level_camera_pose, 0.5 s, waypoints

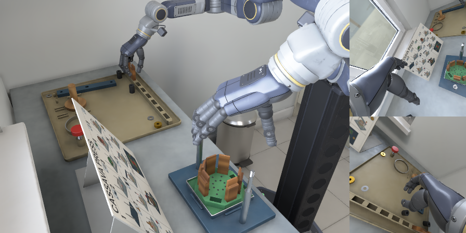R -162 569 1086, 0 100 0, -87 0 -48, 24, tips 15 27 125, 24 67 125, 7 66 126, -10 40 66, -22 39 59. L 100 333 404, 0 100 0, 97 0 -22, 96, tips 15 12 123, 21 -106 124, 4 -106 125, -13 -107 122, -28 -104 102. Base. Camera 725, 0 59 81, 100 1 0
R459642522500600500413500452024t500500500i500500500m500500500r500500500l500500500 L525583351500600500597500478096t500500500i500500500m500500500r500500500l500500500 B500500500

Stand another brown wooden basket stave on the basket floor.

R452650564500600501413500451025
